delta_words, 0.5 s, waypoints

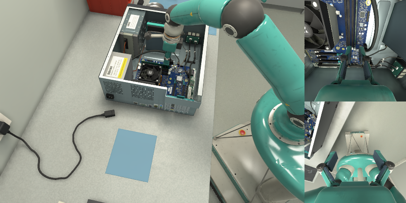R 436 456 686, 0 100 0, 90 0 44, 96. L 81 726 627, -5 100 1, 20 0 98, 20. Camera 809, 2 87 49, 100 -2 0

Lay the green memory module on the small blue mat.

R right 0 L left 17 down 3 away 2 tipaway 1 tipleft 2
